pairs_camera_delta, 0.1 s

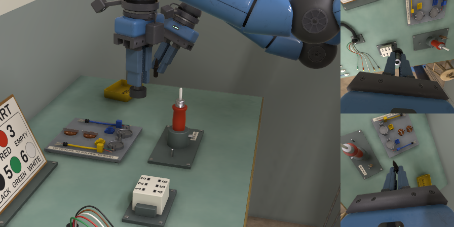R -29 -119 1349, -48 86 18, -81 -51 28, 11. L -62 -70 1037, -5 92 40, 57 -30 76, 16. Base. Camera 593, 5 -92 -40

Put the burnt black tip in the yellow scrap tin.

R: position x=-14 y=-2 z=+30 rotation rx=+8.6 ry=-1.1 rz=-1.6 grip=-10 | L: position x=+0 y=+0 z=+0 grip=-15 | base forward=+0 left=+0 turn_left=+0.0
